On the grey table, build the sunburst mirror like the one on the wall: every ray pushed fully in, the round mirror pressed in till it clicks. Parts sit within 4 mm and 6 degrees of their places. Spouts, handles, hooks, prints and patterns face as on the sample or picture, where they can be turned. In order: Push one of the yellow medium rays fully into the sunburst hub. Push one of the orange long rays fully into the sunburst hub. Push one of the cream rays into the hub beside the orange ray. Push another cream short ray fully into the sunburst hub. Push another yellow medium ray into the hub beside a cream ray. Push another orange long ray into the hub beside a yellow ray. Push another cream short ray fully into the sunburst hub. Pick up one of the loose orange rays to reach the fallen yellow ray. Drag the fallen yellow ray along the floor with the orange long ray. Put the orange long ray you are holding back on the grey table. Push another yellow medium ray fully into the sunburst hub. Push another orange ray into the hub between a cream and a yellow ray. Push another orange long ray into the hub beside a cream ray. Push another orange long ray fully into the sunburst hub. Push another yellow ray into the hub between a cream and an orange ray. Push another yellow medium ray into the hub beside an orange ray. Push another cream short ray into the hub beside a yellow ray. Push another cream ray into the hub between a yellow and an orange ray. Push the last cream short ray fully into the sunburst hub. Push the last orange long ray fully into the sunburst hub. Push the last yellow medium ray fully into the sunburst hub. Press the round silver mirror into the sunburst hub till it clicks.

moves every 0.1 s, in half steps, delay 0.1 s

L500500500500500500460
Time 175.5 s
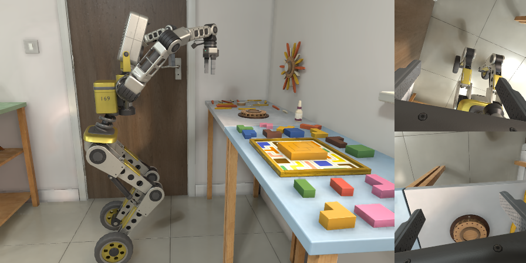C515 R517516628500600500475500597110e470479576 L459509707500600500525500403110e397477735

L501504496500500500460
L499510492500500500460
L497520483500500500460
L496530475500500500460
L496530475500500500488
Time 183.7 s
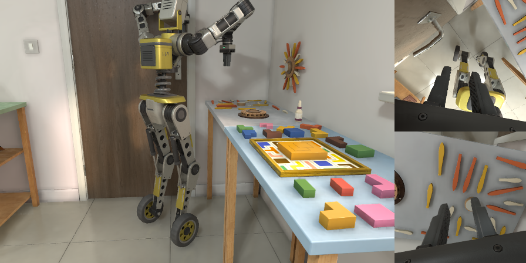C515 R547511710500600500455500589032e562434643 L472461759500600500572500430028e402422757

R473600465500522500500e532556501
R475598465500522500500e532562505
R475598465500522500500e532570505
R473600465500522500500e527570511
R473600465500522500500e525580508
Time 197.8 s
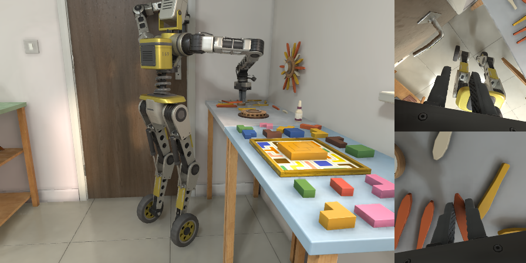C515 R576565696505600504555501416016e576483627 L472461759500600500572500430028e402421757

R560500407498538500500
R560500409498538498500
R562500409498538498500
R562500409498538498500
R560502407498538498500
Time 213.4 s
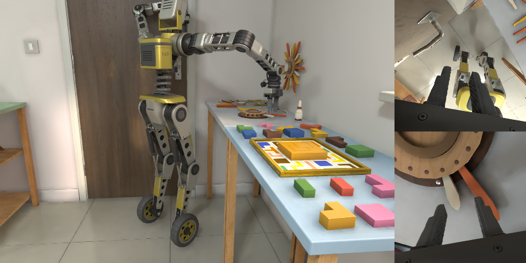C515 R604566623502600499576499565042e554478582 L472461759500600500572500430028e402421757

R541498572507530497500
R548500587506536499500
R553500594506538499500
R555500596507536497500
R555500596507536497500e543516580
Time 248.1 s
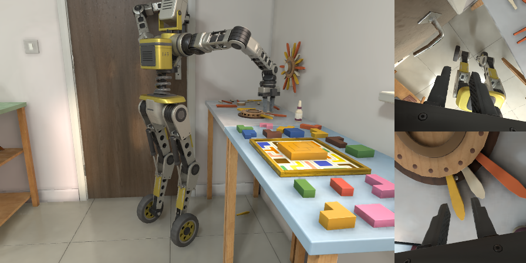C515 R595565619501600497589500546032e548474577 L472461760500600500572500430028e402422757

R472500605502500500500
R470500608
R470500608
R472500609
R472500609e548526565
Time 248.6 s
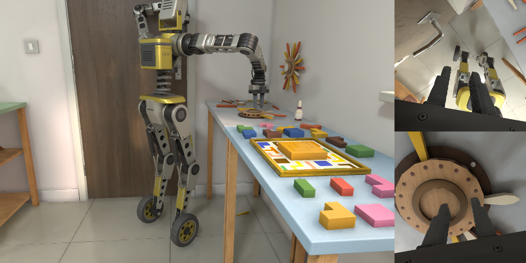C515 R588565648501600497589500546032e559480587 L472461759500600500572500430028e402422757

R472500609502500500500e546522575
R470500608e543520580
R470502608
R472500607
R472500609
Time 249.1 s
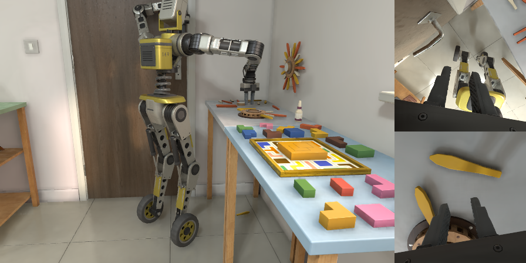C515 R580565677501600498589500546032e571487608 L472461760500600500572500430028e402422757

R470500608502500500500
R470500608
R470500608
R472500609502500500500
R472500607
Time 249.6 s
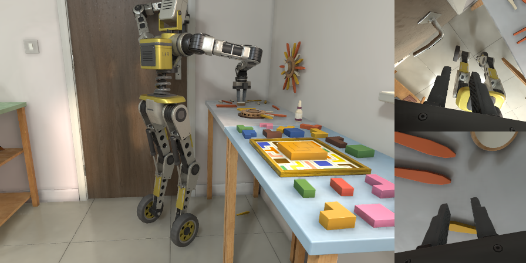C515 R572565707501600499589500546032e576493635 L472461759500600500572500430028e402422757

R470500606
R470500608e472504605
R472502609502500500500
R473508603
R475516587
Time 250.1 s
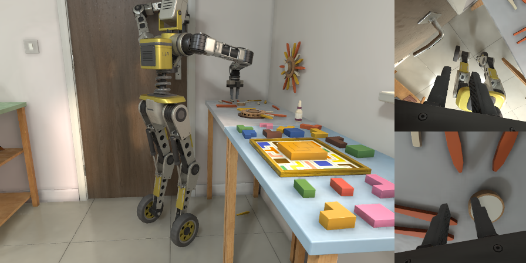C515 R564566737500600499589500545032e569496664 L472461760500600500572500430028e402422757

R481520566
R489516539
R497510518
R501506504
hold
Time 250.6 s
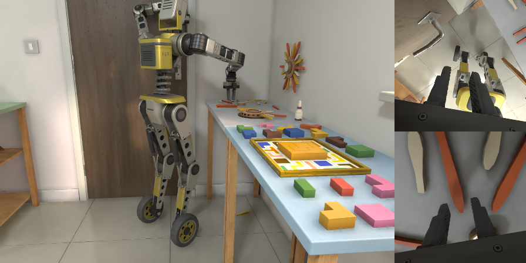C515 R561569749500600499589500545032e560498679 L472461760500600500572500430028e402422757

hold
hold
R498514498
R497526495
R497526495
R498516500
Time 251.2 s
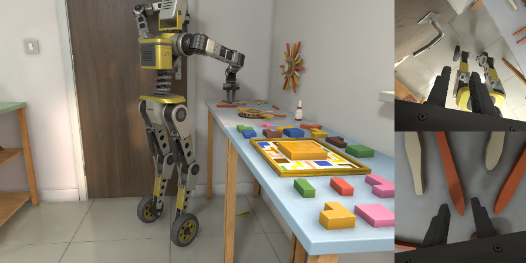C515 R560573749500600500589500546032e560500679 L472461759500600500572500430028e402422757

R500508500
hold
hold
R500500500500500500483
hold
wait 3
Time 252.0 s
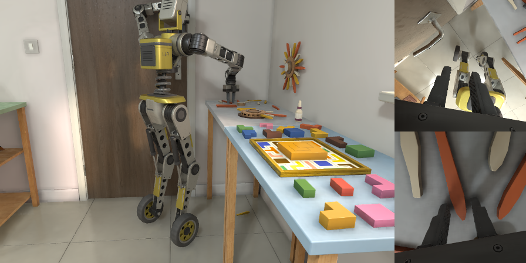C515 R560575748500600500589500546032e559501679 L472461759500600500572500430028e402422757

hold
hold
R500490500
R500478498
R502464490
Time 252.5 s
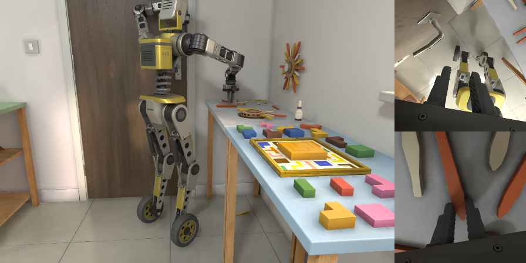C515 R560574748500600500589500546017e559501679 L472461760500600500572500430028e402422757

R504456478
R509464459500502500500
R513480437500504502500
R516494416500506502500
R517500401500506500500
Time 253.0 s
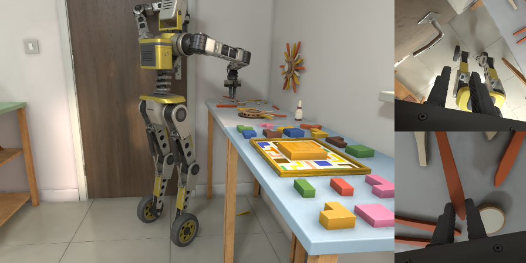C515 R562565737500600500590500544017e567496669 L472461760500600500572500430028e402422757

R518502393498506500500
R520500392498506500500
R520500392500508502500
R518500392500508502500
R518500392500506500500
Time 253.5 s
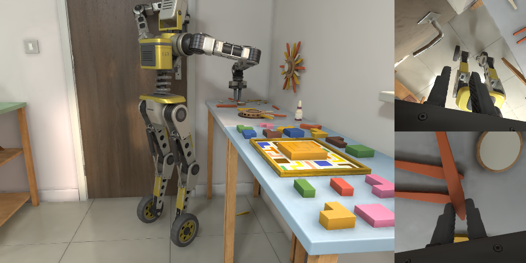C515 R567565708500600500593500538017e575494641 L472461760500600500572500430028e402422757

R520500392498506500500
R520500394498508500500
R520500394500508500500
R518500392500506502500
R520500392500506502500
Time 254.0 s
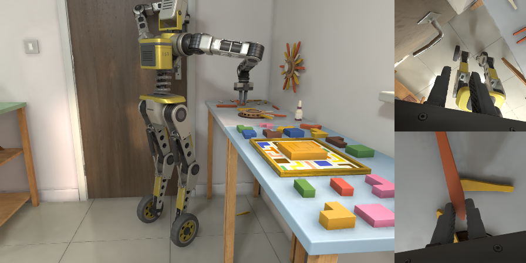C515 R572565679500600500595500532017e572489612 L472461760500600500572500430028e402422757

R520502392498508500500
R520500392498508500500
R520500394500506500500
R520500394500506500500
R518500392500508500500
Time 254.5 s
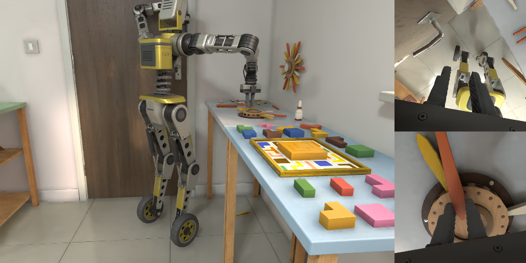C515 R578565649500600500597500525017e560481588 L472461759500600500572500430028e402422757

R520500392498508500500e441472441
R520500392498508500500
R520500394500508500500
R518500392500506502500
R520500394500506500500
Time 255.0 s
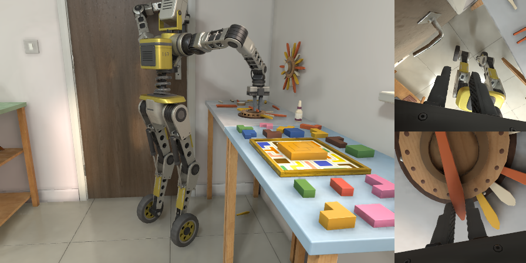C515 R583565620500600500598500518017e544473574 L472461759500600500572500430028e402422757

R519502400500506500500
R516504407498506500492e470492485
R514510427498504500492
R511518449500502500492
R507526471
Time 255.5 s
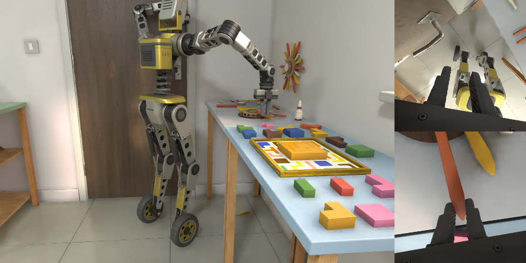C515 R587567596500600500599500514016e535469569 L472461759500600500572500430028e402422757

R502528488
R501522496
R500514500
hold
hold
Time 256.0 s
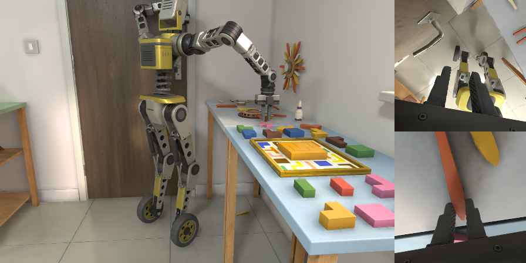C515 R587573593500600500599500514016e537471570 L472461759500600500572500430028e402422757

hold
R499500504
R498500510
R499500516
R500500522502500500500
R500498526
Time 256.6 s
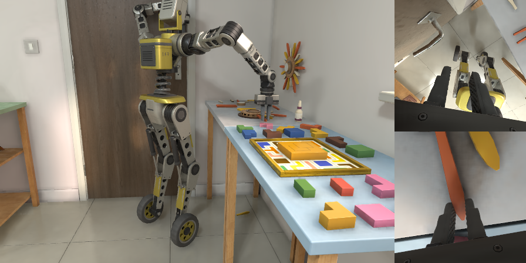C515 R587573595500600500599500513016e538471571 L472461759500600500572500430028e402422757

R499498530
R497500532
R497500532504500499500
R497498532
R498498534504500501500
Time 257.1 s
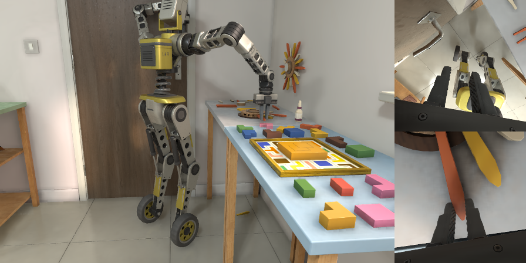C515 R587573600500600500599500513016e540471571 L472461759500600500572500430028e402422757

R499498540506500501500
R500498549
R500498551510498500500
R499498553 L497502508
R498496550514496500500 L497502508
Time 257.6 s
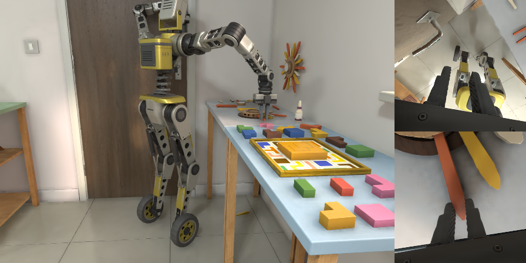C515 R587573601500600496599500512016e541471572 L472460759500600500572500430028e402422757

hold
hold
R498500526508498501500 L501502504
R499500506502500500510e496504497
R499500504500500500508
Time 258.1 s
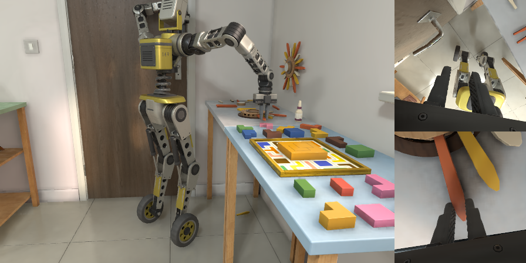C515 R587572601500600497599500512016e541471572 L472460759500600500572500430028e402422757

R500498502
R499500496
L502500498
R500492498
R500480502
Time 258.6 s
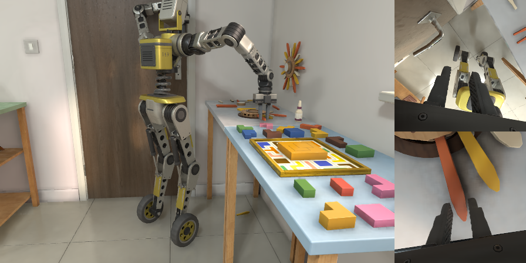C515 R587572601500600497599500512024e540471572 L472461759500600500572500430028e402422757

R498470514 L498500502
R494466525500500500508
R488476545
R481490566502500500500
R475498587
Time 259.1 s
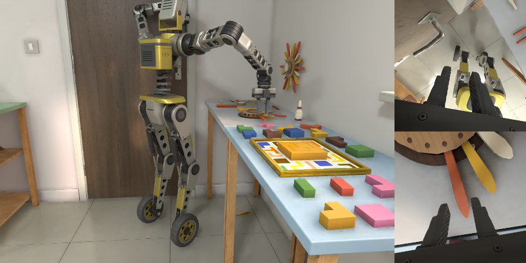C515 R585565607500600497599500512032e539470571 L472461760500600500572500430028e402422757

R473500601502498500500
R472502607
R470500606504498501500
R470500606
R470500606504498503500
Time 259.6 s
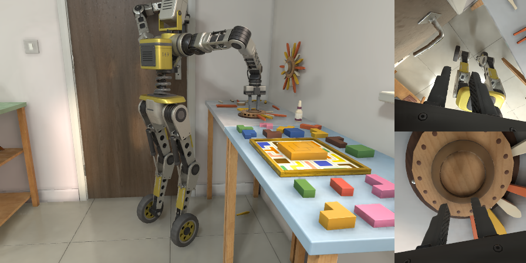C515 R578565633500600499599500514032e550475578 L472461760500600500572500430028e402422757

R470500606
R470500605504498501500
R472500607e554530576
R472500607502498500500e552524586
R472500607504498501500 L500500500
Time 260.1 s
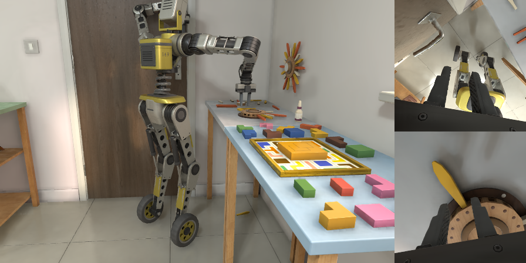C515 R570565662499600501599500515032e565484595 L472461760500600500572500430028e402422757

R470502605
R470500606504498501500
R470498606
R472500607504498501500
R472500607
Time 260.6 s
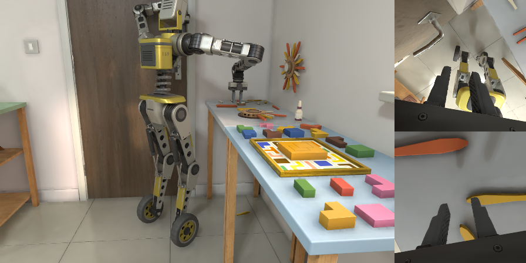C515 R563565692499600504599501517032e574491621 L472461760500600500572500430028e402421757

R470500606504498501500
R470498606e493510602
R470500605e487504599
R470500606504498499500
R470500606
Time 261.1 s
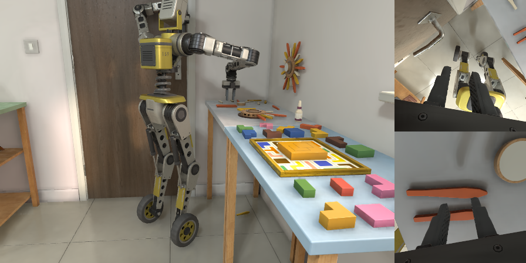C515 R555565721498600506598501518032e574496649 L472461760500600500572500430028e402422757

R472500607504498501500
R472500607504498501500
R472500605504498501500
R473502601
R474508593504498499500
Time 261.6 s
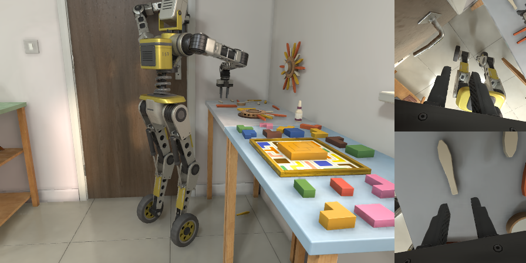C515 R547565750498600508598501520032e562498676 L472461760500600500572500430028e402422757

R479514576
R487520555
R495518532
R498512514
hold
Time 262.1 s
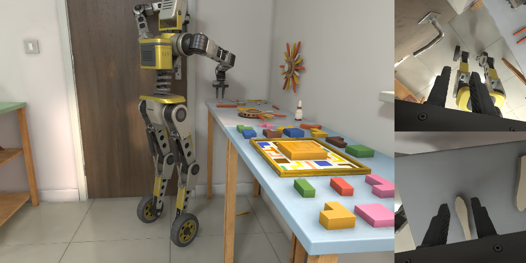C515 R542569768498600510598500521032e547499692 L472461760500600500572500430028e402422757

hold
hold
hold
R500514498
R497526495
R496526497
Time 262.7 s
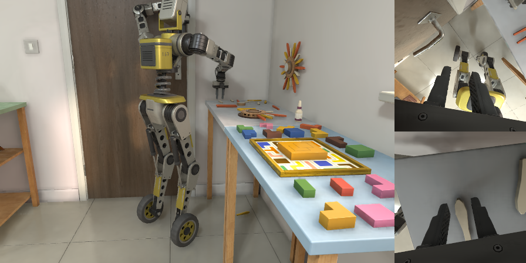C515 R542571768498599510598500521032e546500692 L472461759500600500572500430028e402422757

R498518498
R500510500
hold
hold
R498500500500498500482
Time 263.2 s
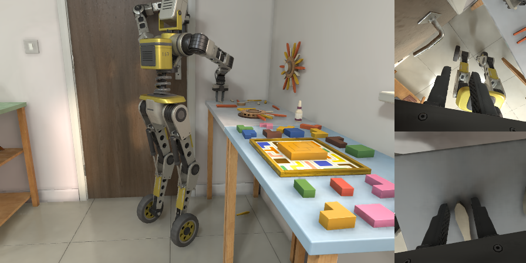C515 R542575768498599510598500521032e545502692 L472461760500600500572500430028e402422757

hold
hold
hold
R502498500
R502488500
R502478498
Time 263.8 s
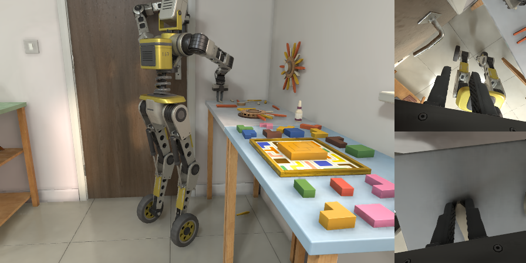C515 R542575768498599510598500522017e545502692 L472461760500600500572500430028e402422757

R504464490500502502500
R512456478500504502500
R524466455500504500500
R535482435500506500500
R544494418500510500500
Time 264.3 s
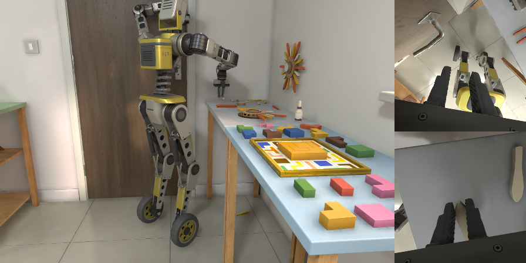C515 R544566763498599510598500520017e554498686 L472461760500600500572500430028e402422757

R550498409500512500500
R551500403498514500500
R551500403498514502500
R551502403500514502500
R551502403500514500500
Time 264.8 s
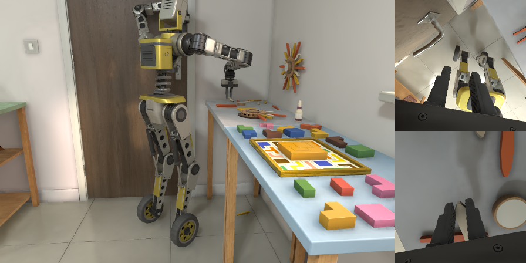C515 R557565738499599510600500508017e570497662 L472461760500600500572500430028e402422757

R551500403498514500500
R553500403498514500500
R553500403500516500500
R553500403500516502500
R551500403500514502500
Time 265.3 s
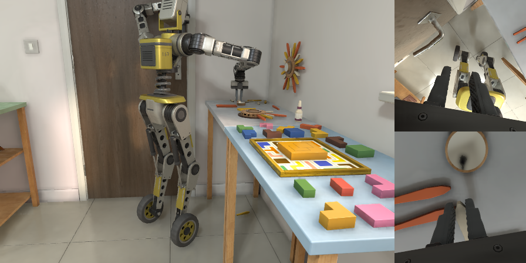C515 R571565711501599511600500494017e575495635 L472461760500600500572500430028e402422757

R551502403498514500500
R550502407498512500500
R547504413500510500492
R538510429500508500492
R529518448500506500492
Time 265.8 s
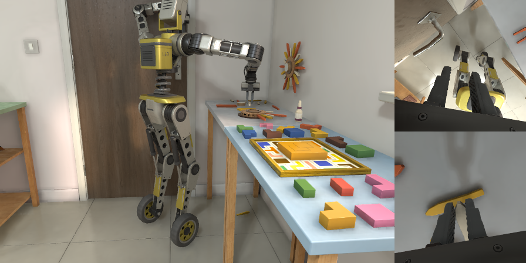C515 R585566686502599511598500482017e572490612 L472461760500600500572500430028e402422757

R517526470
R508528487
R503522496
R500514500
hold
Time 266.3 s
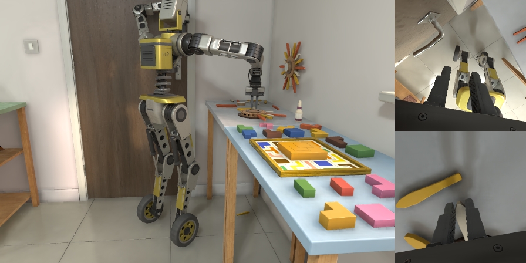C515 R589572678502599510598500479016e570490607 L472461760500600500572500430028e402422757

hold
R500500500
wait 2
R498500498
R499500494
R498502488
R497502481498502500500
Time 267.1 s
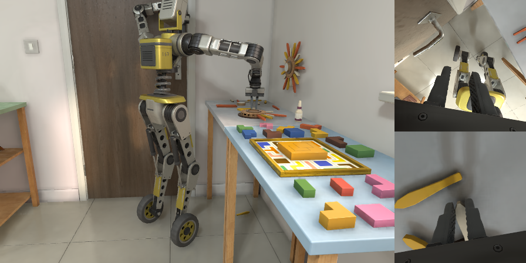C515 R589572678502599511598500479016e570491607 L472461760500600500572500430028e402422757

R498504477
R496506477496500501500
R495506471
R495504471
R495504471
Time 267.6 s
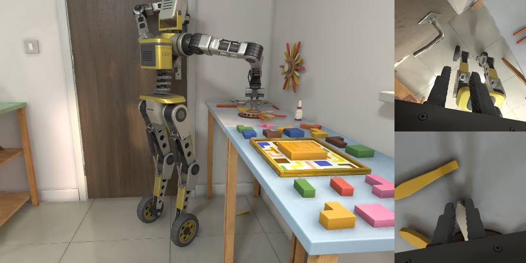C515 R588573673502600509598500479016e569490604 L472461760500600500572500430028e402422757

R494504473
R494504473498502502500
R495506469
R494510461491502503500
R494514454
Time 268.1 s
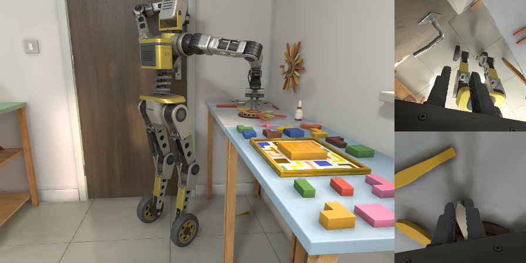C515 R587573670502599511598500479016e567488600 L472461760500600500572500430028e402422757

R492514452487502504500
hold
R494514450 L501498492
hold
R494514454 L499496494502500500506
